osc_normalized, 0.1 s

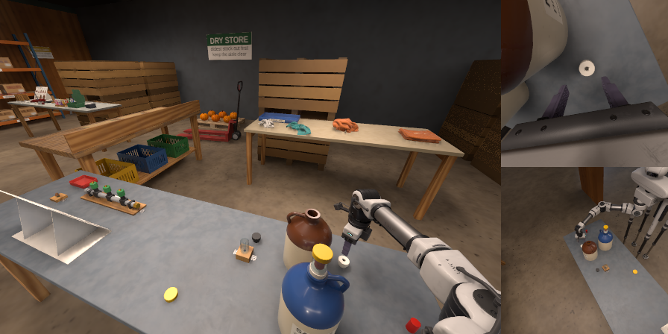R 848 -142 121, 0 -1 -100, 89 -46 0, 62. Base. Camera 255 33 727, 82 32 -47, 36 -93 0

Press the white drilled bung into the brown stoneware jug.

[0.009, -0.001, -0.064, -0.002, 0.009, -0.020, -0.13, 0.000, 0.000, 0.000]
